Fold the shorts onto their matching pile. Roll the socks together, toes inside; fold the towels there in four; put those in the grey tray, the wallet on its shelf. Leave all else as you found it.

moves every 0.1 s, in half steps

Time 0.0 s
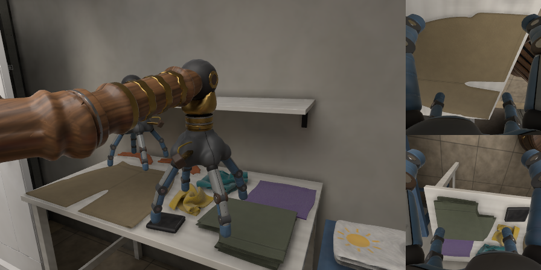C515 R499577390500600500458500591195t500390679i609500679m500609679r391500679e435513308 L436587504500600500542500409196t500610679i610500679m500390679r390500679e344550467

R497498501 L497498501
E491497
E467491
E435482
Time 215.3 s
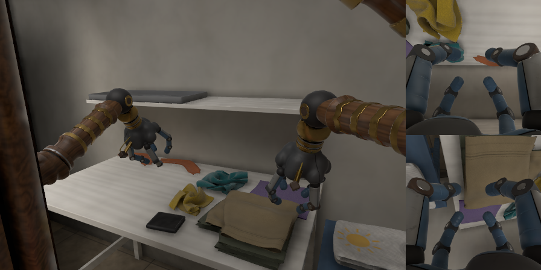C515 R561589422497592538471462588064t500458679i542500679m500541679r458500679e581518293 L454583498527582551411541482064t500542679i542499679m500458679r458500679e396558372

R458488545506504486500
R458488545506502486500
R458488545509502486500
R460488545508504485500
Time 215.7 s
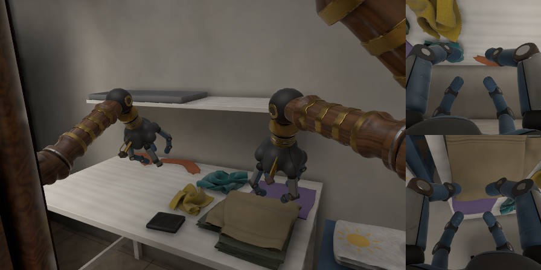C515 R552587433507590543469461587064t500458679i542500679m500541679r458500679e578525303 L454583499527582551411541482064t500542679i542499679m500458679r458500679e396558372

R458490545508504485500
R458490545508502485500
R460490544508502485500
R460490544509504486500
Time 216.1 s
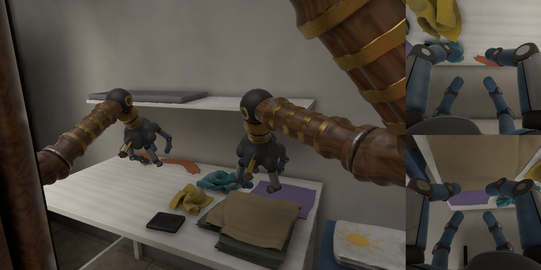C515 R544585443517586547466460585064t500458679i542500679m500541679r458500679e573531314 L454583499527582551411541482064t500542679i542499679m500458679r458500679e396558372

R462490540507504487500
R467490533505502488500
R474492525504500491500
R483496515503500494500
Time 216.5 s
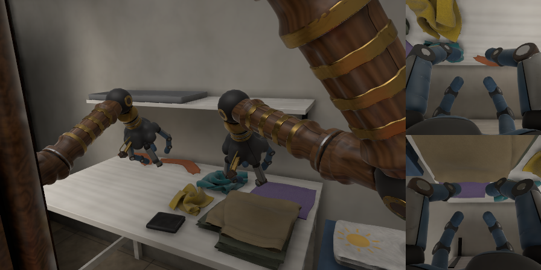C515 R538583451525583550464460584064t500458679i542500679m500541679r458500679e568535324 L454583499527582551411541482064t500542679i542499679m500458679r458500679e396558372

R490498507
hold
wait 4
R499498498
hold
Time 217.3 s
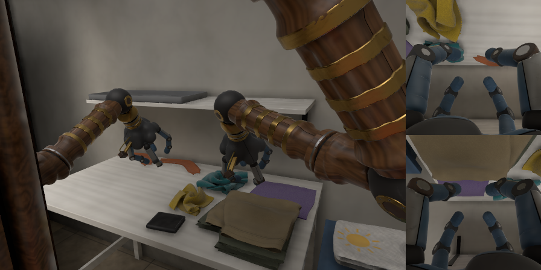C515 R537583452526582551464460584064t500458679i542500679m500541679r458500679e567535325 L454583499527582551411541482064t500542679i542499679m500458679r458500679e395558372

hold
hold
B501504500
B503512500
B505521500
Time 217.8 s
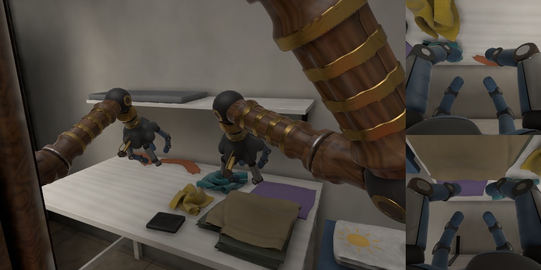C515 R535583454526582551464459584064t500458679i542500679m500541679r458500679e566535326 L452582500527582551410540482064t500542679i542499679m500458679r458500679e394558374

B507529500
B508537500
L494500501500500500500 B510544500
R497498499 B511550500
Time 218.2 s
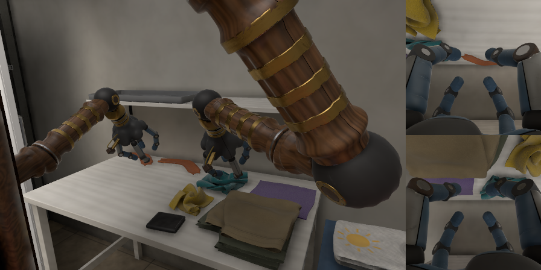C515 R521583466526582551464459584064t500458679i542500679m500541679r458500679e553535337 L437583512526582551410540481064t500542679i542499679m500458679r458500679e381558384

B513555500
B514559501
B515562501
B515565500
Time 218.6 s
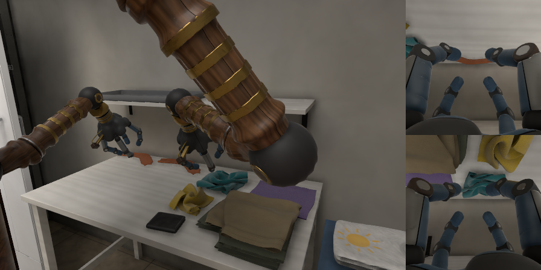C515 R500583484526582551464459584064t500458679i542500679m500541679r458500679e533535354 L417583530526582551410540481064t500542679i542499679m500458679r458500679e361558401

B515567500
B515567500
B515566501
B515564501
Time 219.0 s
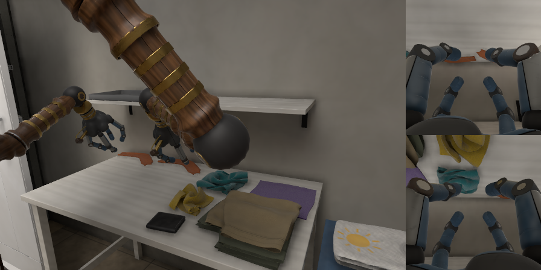C515 R476583504526582551464460584064t500458679i542500679m500541679r458500679e510535374 L393583550526582551411540481064t500542679i542499679m500458679r458500679e338558421

B514561500
B513556500
B512551500
B511545500
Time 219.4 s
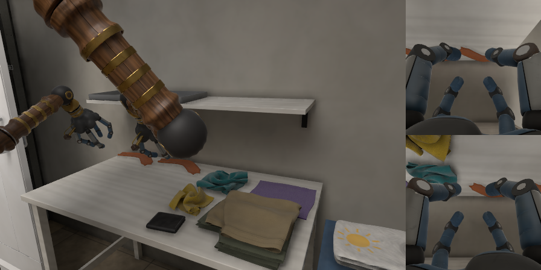C515 R457583520526582551464460584064t500458679i542500679m500541679r458500679e490535391 L374583566527582551411541481064t500542679i542499679m500458679r458500679e318558438

B509539500
B507532500
B505524500
B504515500
